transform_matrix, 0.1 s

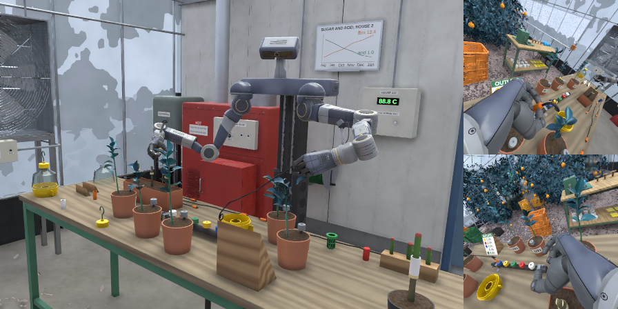R 472 -363 282, 0 84 -54, 100 0 0, 22, tips 16 21 106, 16 73 108, 6 43 74, -10 40 66, -21 39 60. L 478 403 351, -29 -81 -51, -94 33 1, 1, tips 13 -37 105, 18 -59 107, 7 -46 62, -10 -44 56, -22 -42 51. Base. Camera 1618 1086 624, -74 -65 -18, -66 75 3
right matrix: 0.003 1.000 0.000 0.472 0.537 -0.001 0.844 -0.363 0.844 -0.002 -0.537 0.282; gripper: 0.022; thumb: 0.016 0.021 0.106; index: 0.016 0.073 0.108; middle: 0.006 0.043 0.074; ring: -0.010 0.040 0.066; little: -0.021 0.039 0.060
left matrix: -0.161 -0.944 -0.288 0.478 -0.479 0.330 -0.814 0.403 0.863 0.007 -0.505 0.351; gripper: 0.001; thumb: 0.013 -0.037 0.105; index: 0.018 -0.059 0.107; middle: 0.007 -0.046 0.062; ring: -0.010 -0.044 0.056; little: -0.022 -0.042 0.051
base: 0.000 0.000 0.000

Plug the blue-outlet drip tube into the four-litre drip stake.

right matrix: 0.002 1.000 0.003 0.472 0.538 -0.003 0.843 -0.363 0.843 0.000 -0.538 0.283; thumb: 0.016 0.021 0.107; little: -0.021 0.039 0.059
left matrix: -0.161 -0.944 -0.288 0.477 -0.478 0.330 -0.814 0.403 0.864 0.006 -0.504 0.352; thumb: 0.017 -0.050 0.098; index: 0.021 -0.045 0.099
base: 0.003 -0.005 0.045
